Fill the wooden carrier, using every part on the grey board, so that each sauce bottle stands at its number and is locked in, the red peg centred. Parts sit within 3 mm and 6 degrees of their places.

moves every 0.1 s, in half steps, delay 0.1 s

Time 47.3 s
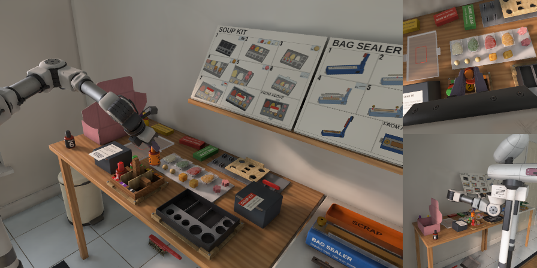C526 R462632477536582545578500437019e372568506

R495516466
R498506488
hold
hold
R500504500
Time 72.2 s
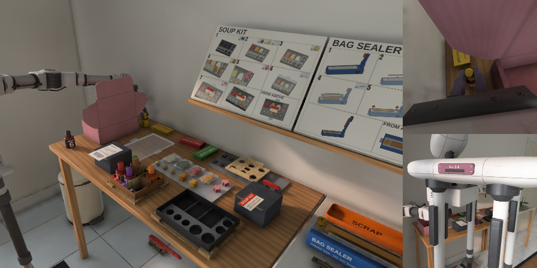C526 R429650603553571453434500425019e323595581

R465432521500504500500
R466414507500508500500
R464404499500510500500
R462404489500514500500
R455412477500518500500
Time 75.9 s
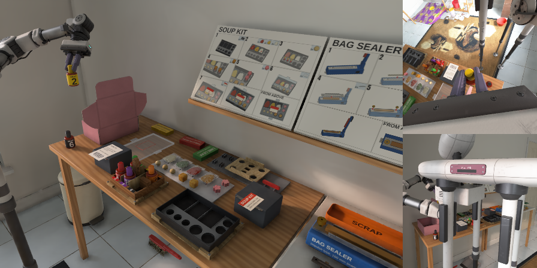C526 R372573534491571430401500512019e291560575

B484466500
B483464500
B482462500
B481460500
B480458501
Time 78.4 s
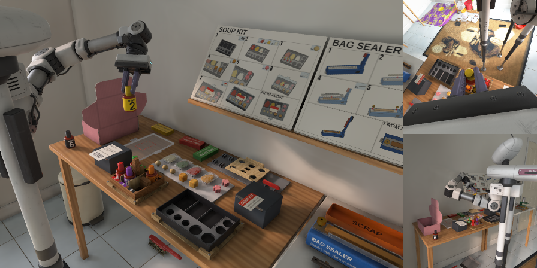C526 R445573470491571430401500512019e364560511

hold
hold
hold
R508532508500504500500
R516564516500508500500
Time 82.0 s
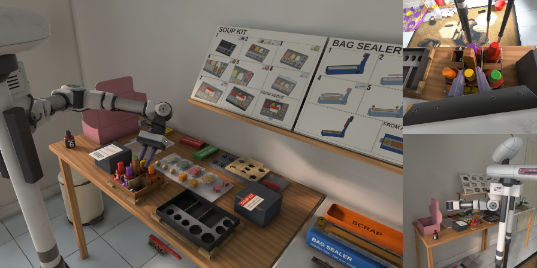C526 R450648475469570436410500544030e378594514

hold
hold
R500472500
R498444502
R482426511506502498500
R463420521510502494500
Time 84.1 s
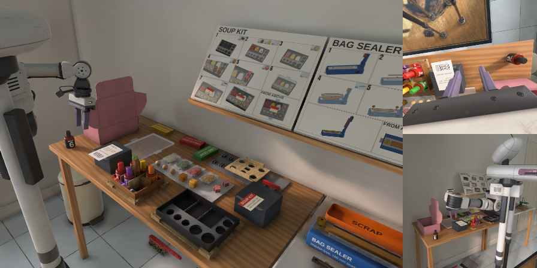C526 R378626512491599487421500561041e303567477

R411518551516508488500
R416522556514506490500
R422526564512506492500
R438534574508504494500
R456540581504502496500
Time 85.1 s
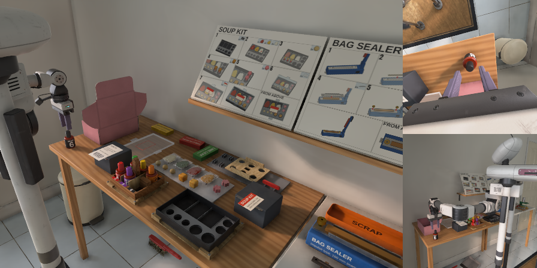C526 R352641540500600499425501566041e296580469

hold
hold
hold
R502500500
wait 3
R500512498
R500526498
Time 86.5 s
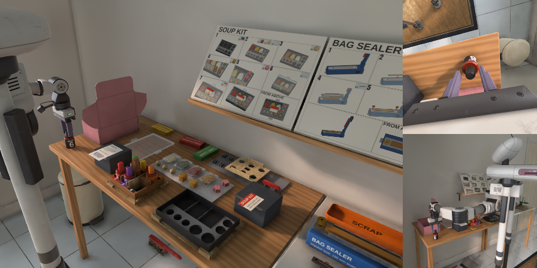C526 R352651540500600500425500566041e296586469

hold
hold
R502500500500500500460
R500500500500500500460
R500500500500500500460
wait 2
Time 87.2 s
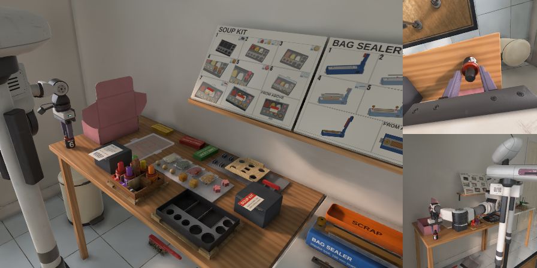C526 R352652540500600500425500566030e296586469

R500500500500500500469
hold
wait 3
R500482500
R500464496
R499448474
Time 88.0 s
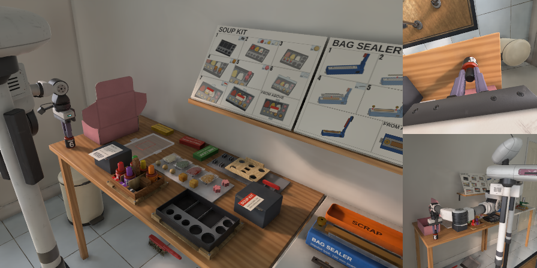C526 R352649540500600500425500566020e296584468

R497440448
R498440430
R500442422
R504448420
R506452420
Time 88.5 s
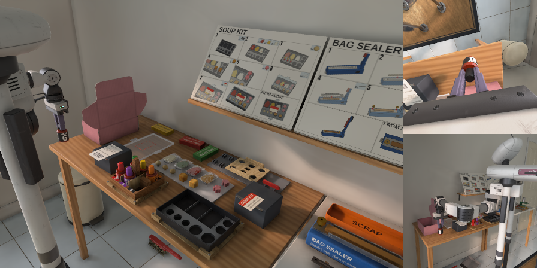C526 R352634524500600501425500566020e290575455

R506460428
R504468444
R501482468
hold
hold
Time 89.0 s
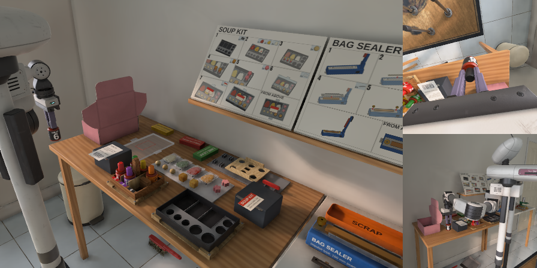C526 R353626510500600500425500566020e288572447

hold
hold
hold
B499498500
B497494500
B495489500
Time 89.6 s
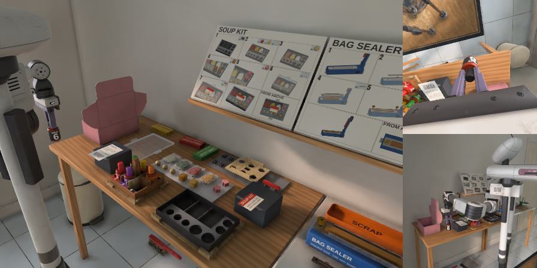C526 R354626509500600500424501566020e289572446

B493484500
B490479500
B488475500
B487472500
B486469499
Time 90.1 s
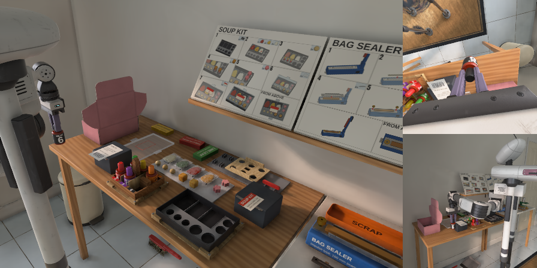C526 R363626501500600500424500566020e299572438

B484465499
B483462500
B481460500
B481459500
B480458500
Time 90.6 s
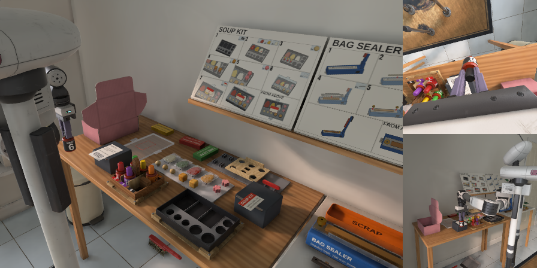C526 R381626486500600500425500566020e316572423

B480457500
B480456499
B480457499
B480458500
B481459500
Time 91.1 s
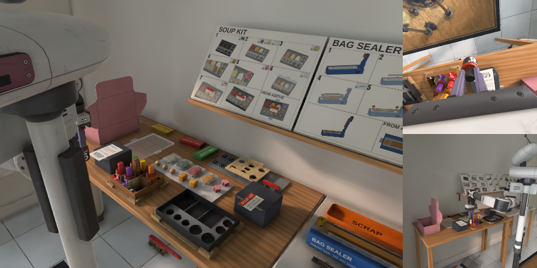C526 R401626469500600500425500566020e336572406

B482460500
B483462499
R500500500 B484465499
B485469500
B487472500
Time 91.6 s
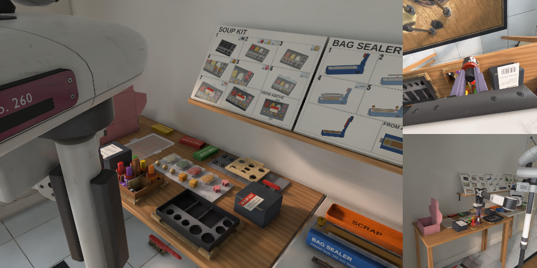C526 R418626455500600500425500566020e353572392

B489476500
B491480500
B492484500
B494489500
B497494500
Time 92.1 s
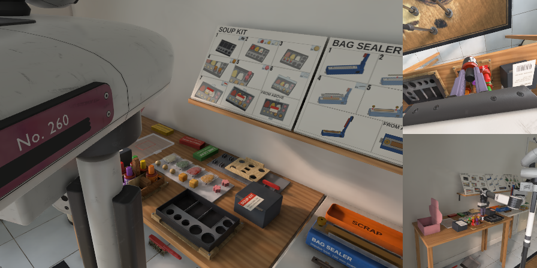C526 R426626447500600500425500566020e361572385

hold
hold
hold
hold
R522502507
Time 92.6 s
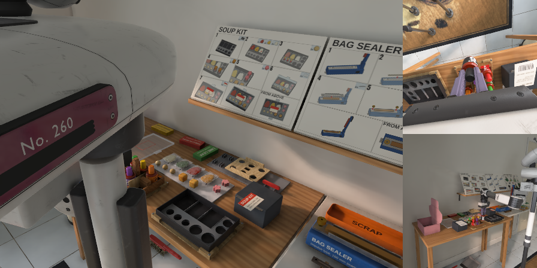C526 R426626447500600500425500566020e361572384

R544508513
R559522520
R565532524
R567532528
R563528530
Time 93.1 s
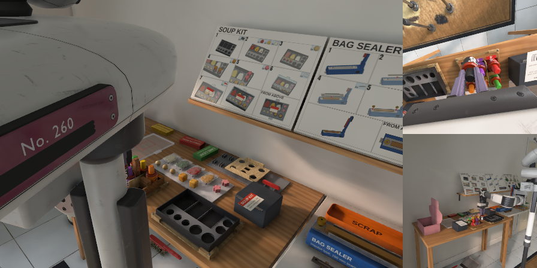C526 R442632453500600500425500566020e368573401

R549524523
R532516517
R514508508
hold
hold
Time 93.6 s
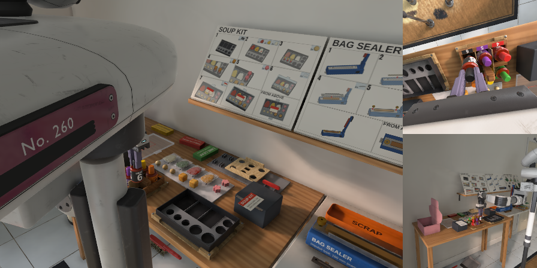C526 R449636457500600500425500566020e372574409

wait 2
R500504498
R502510496
R502526496
R500542498
R500548500
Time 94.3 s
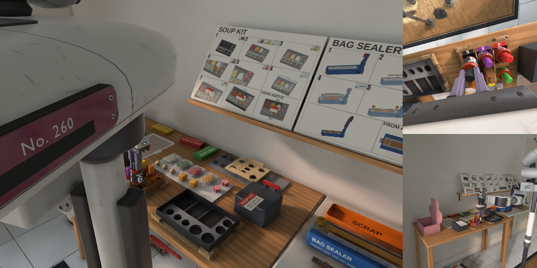C526 R449640456500600500425500566020e372577409

R500546500
R500532500
R498518502
R500508500
R500504500500500500511
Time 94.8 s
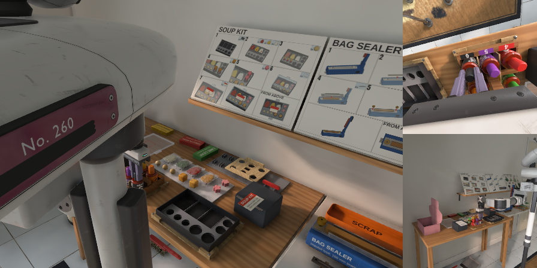C526 R449649456500600500425500566020e372580410

hold
hold
R500500500
hold
hold
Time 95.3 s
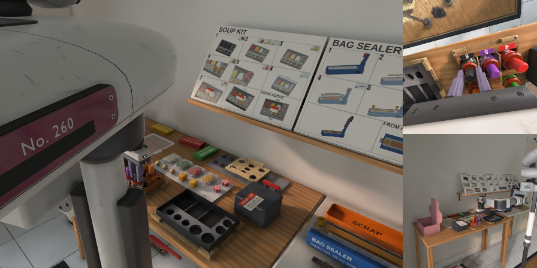C526 R449649456500600500425500566031e372581410

hold
hold
R500472500e502490500
R504444502502500500500e496480496
R522430509510500492500
R543430521518500485500
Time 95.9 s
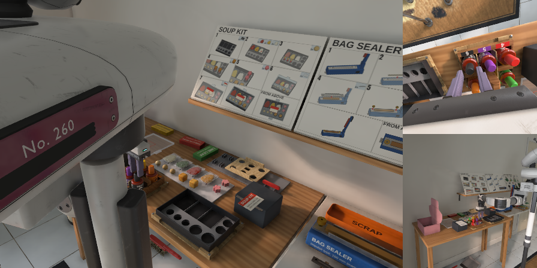C526 R451640457502600503425500566031e372577409

R567454532516500484500
R587482538512500488540
R597506541508500490540
R595516537506500492540
R595522533506500494540
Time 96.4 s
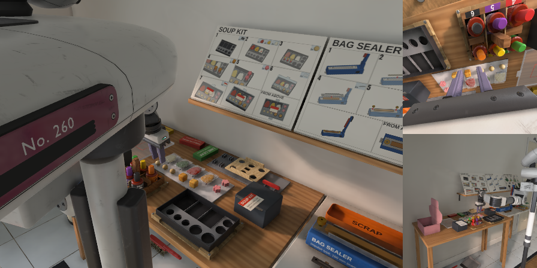C526 R473635467513598514425500566040e382578423

R595528529508500494540
R595532527510500492540
R593536525510498490535
R593534523510498490500e565536542
R595532521510500490500
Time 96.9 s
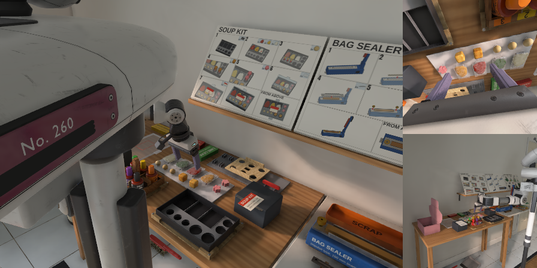C526 R499644474519596522424500565103e400584438

R597528521512500488500
R599522523514500486500
R599516523516500486500
R601512523516500486500
R601510523518500485500
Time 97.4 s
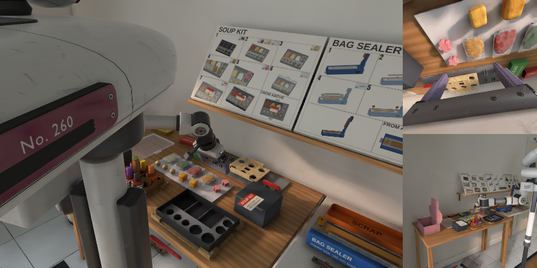C526 R526649480530589534425500566104e420591447

R599510523518500485500
R583514520514500486500
R564518516510500488500
R536512509508500494500
R512504504504500498500
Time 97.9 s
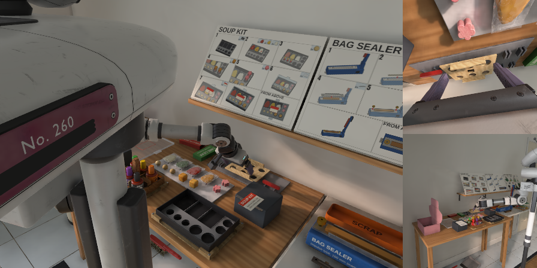C526 R546653485538581544425500566104e434598449

hold
hold
hold
hold
R500508498
R500518498
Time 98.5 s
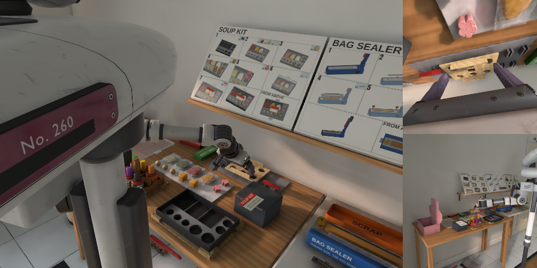C526 R546654485539581544425500566104e434598449

R500524500
R500524500
R500520500
R500516500
R500510500
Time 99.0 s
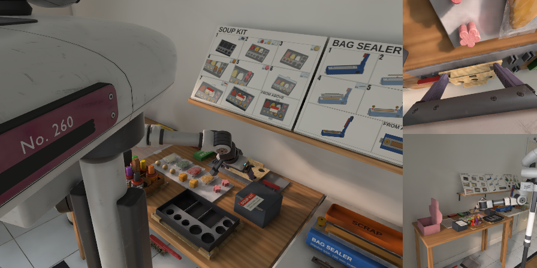C526 R546659485539581544425500566104e434601449

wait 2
R500500500500500500460
R500500500500500500460
R500500500500500500460
hold
R500500500500500500460
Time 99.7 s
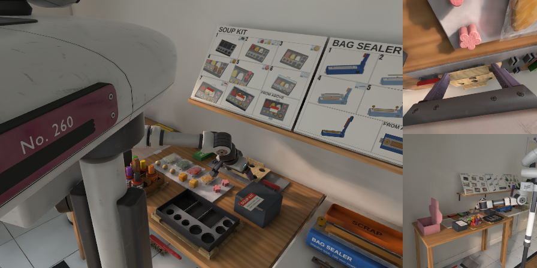C526 R546660485539581544425500566089e434601448

R500500500500500500490
R500500500500500500490
R500500500500500500490
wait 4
R500484500
R494466498
R462458493
R426458490
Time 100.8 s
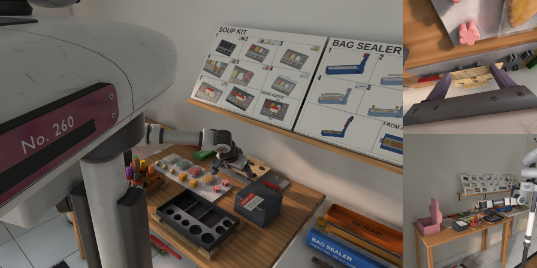C526 R545655484538581544425500566089e431599448

R404462487
R400468485498500500500e401474471
R400470485
R398470485498500502500
R398470485
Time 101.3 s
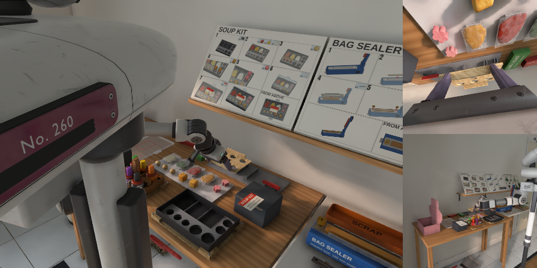C526 R519646480539581544425500566089e405592440

R398470485
R398470483
R398470483
R398474483500500502500
R398476483e424472416
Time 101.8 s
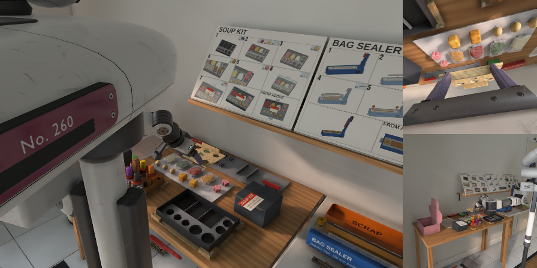C526 R492637476538581544425500566089e381587421

R398478483e427472408
R398480481
R397482479
R397482479
R397488479502498498500
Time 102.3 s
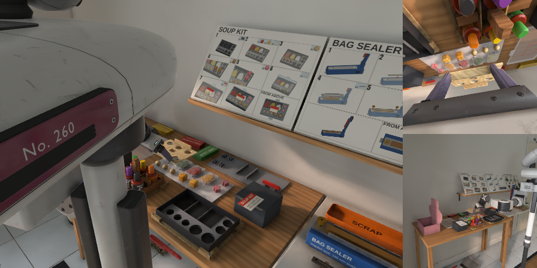C526 R464632470538582543425500566089e364582394

R400494481
R414504482
R432512486
R462512493
hold
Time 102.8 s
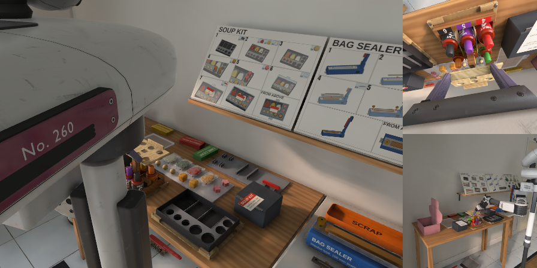C526 R441632465539581544424500565089e358584372

hold
hold
R483502481
R469504463502498498500
R477510469
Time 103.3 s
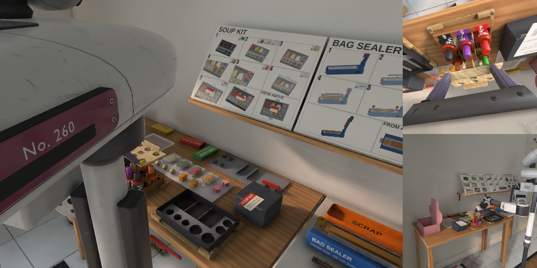C526 R439633463538581545424500565089e358585365

R490518486
R498534498
R500548500
R500554500
R500552500
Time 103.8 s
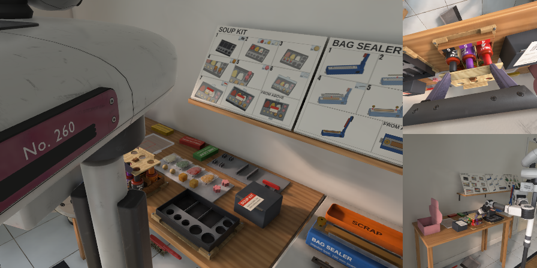C526 R437641460539580545424500565089e358590362

R500538500
R498522500
R498510500
hold
hold
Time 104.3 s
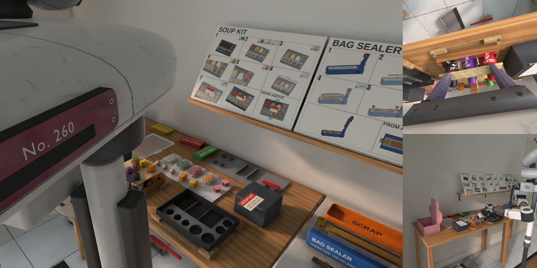C526 R437649460539580545424500565089e358594362

R500500500500500500510
hold
hold
hold
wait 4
R500472500
